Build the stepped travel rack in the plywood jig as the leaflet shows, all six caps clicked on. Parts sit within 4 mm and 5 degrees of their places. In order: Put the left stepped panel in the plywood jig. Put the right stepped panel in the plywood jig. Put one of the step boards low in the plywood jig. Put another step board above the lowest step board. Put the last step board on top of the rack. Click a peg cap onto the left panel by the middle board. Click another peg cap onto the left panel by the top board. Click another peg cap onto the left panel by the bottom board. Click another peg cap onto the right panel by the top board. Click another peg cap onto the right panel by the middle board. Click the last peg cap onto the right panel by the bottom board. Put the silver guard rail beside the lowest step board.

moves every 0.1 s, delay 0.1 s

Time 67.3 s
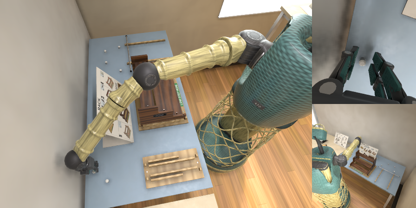C560 R412755290500600501598500519036e490643363

R500509500
hold
hold
R501499500500500500471
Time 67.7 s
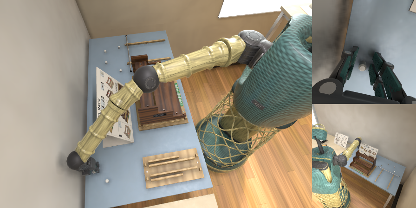C560 R412760290500600500598500519036e490646363

hold
hold
hold
hold
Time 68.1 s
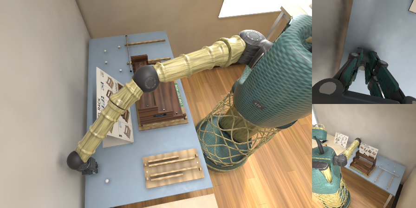C560 R412760290500600500598500519017e490646363

hold
R501490500
R504480502
R513471507
R524470513e498449520
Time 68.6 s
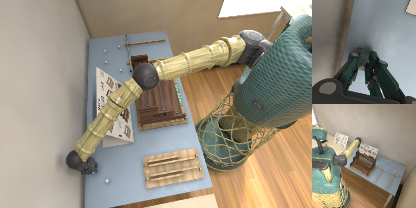C560 R412756290500600500598500519016e489642364

R532468518
R537469522
R539469523
R539469525e507449527
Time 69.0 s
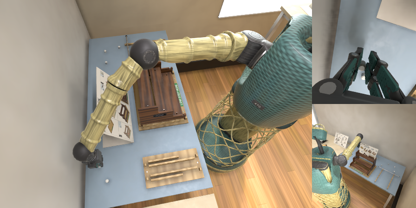C560 R424743297499600500598501519016e489618375

R538470525501500499500
R538470525
R538470526
R538471527e515459526
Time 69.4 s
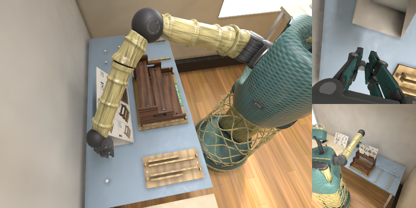C560 R441730308499600500598501519016e493597387

R538472528e517460525
R538473529e518462527
R537473530e518465529
R537474530e519468529
